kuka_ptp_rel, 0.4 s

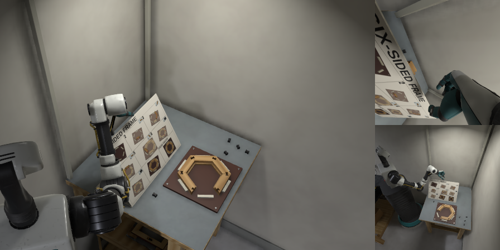R joints 39 11 105 4 -99 -66, 570 -349 301, 35 -65 -68, 69 67 -28, 28, tips 15 17 124, 15 76 125, 7 43 74, -10 40 66, -21 39 60. Torso joints 462. Base. Camera -589 -177 1390, 67 -26 -70, -29 -95 7

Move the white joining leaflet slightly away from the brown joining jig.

PTP_REL {A1 -4.91, A2 2.68, A3 0.96, A4 2.50, A5 3.98, A6 1.36}
GRIP(28.0)
